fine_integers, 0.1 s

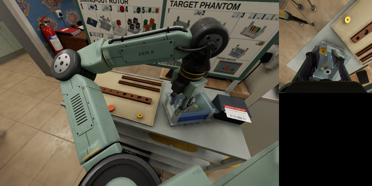R 401 -262 1011, 0 0 -100, 99 12 0, 36. Base. Head -23 47. Camera 229 -31 1347, 63 -27 -73, -39 -92 0
40086,-26242,101118,20836,23496,-47,3625,0,0,0,-4007,8209

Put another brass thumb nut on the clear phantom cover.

40967,-25038,101957,16464,26736,-27,3628,3,-3,2,-4004,8208
